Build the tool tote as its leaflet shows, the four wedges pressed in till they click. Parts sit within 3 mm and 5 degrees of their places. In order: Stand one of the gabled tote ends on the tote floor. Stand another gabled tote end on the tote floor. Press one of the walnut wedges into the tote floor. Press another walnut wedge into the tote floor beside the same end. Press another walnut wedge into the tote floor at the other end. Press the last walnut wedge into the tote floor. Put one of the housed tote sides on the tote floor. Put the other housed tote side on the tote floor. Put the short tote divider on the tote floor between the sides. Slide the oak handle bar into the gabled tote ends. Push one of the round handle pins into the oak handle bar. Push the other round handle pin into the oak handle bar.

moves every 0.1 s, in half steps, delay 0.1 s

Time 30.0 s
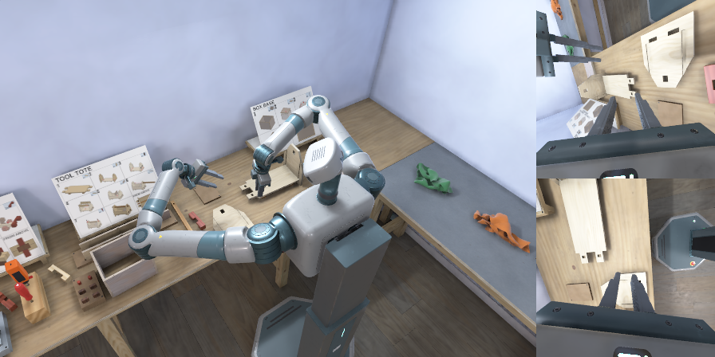C546 R494824536493599513534515407025e557739586 L447812543561569539442573464044e398778433

R438592397504466499500e385568434 L398450392501500496500
R457608426504476501500e414578448 L398450394503502495500
R473620453502484502500 L398448394
R489628478 L396448392503500495500
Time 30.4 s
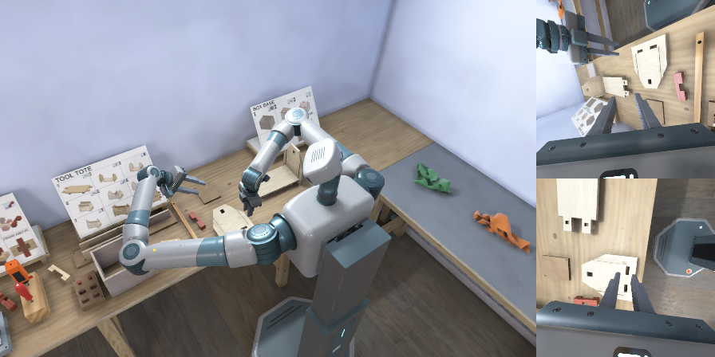C546 R482839518492599514553517417025e536748574 L429805525563566540444575465044e397773415

R498628492 L403452399
R502604498 L432466425
R504574499
R504540499 L491492486
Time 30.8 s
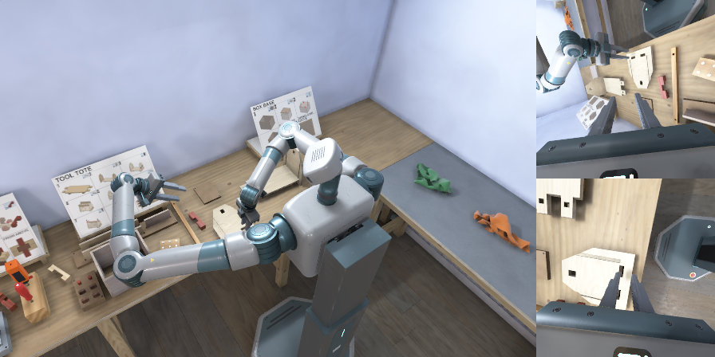C546 R481860515491598515555517418025e532764571 L412797509564564542446577466044e398769402

hold
R502504502
hold
hold
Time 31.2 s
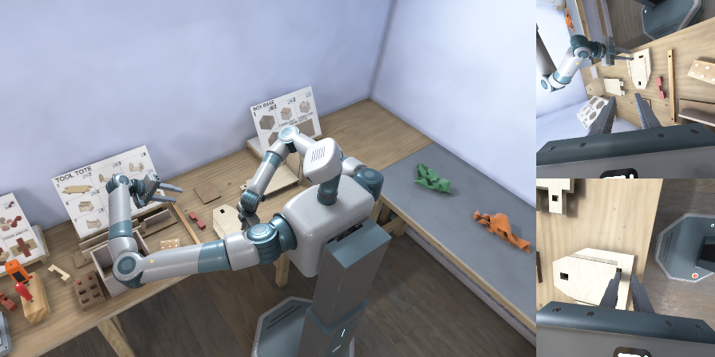C546 R481865515490598515555517419025e532768571 L411796507564564541445576466044e398768401

hold
L504498501
R504498501 L507500503
R507498503 L507500505
hold
R504498501
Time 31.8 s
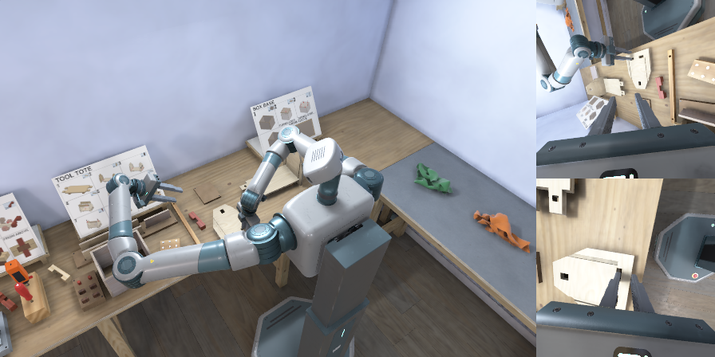C546 R481865515490598515555517419025e532768571 L411796508564565541445576466044e398769402

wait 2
R502502498
R503508497
R503510497
R502510500
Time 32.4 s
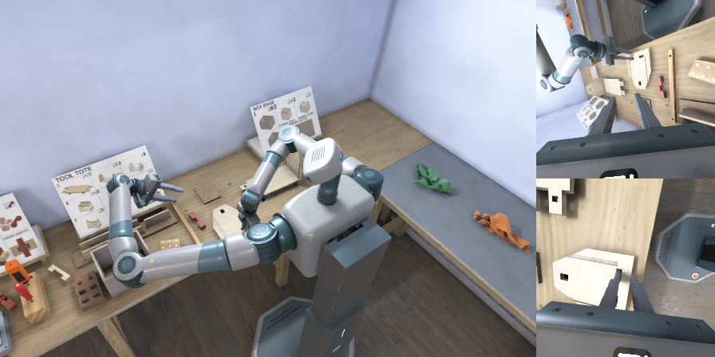C546 R481865515490598515555518418025e532768571 L411796508564565541445576466044e398769402

R500506502
R499504504
R499504504498500498500
R499506504493500497500
